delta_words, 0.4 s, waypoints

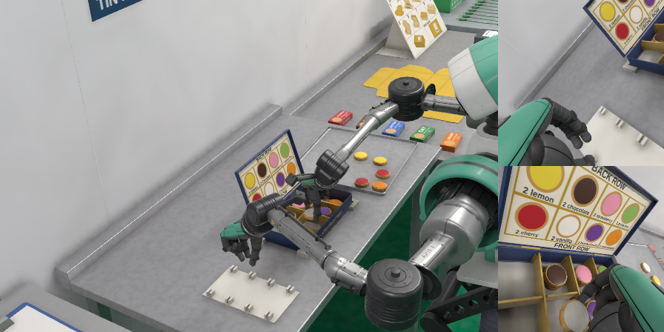R 97 1023 1498, 0 100 0, -30 0 95, 25, tips 15 19 124, 15 74 125, 6 44 66, -10 41 59, -21 40 54. L -69 959 1232, 0 100 1, 60 1 -80, 14, tips 15 -32 124, 23 -62 126, 7 -61 125, -10 -40 66, -21 -39 59. Base. Camera 1089, -4 50 86, 100 7 0

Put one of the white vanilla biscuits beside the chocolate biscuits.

R down 13 away 1 tipaway 0 close 15t501505500i500495500m500500500r500499501l500500500 L right 0 close 1t500500500i500500500m500500500r500500500l500500500 B500500500
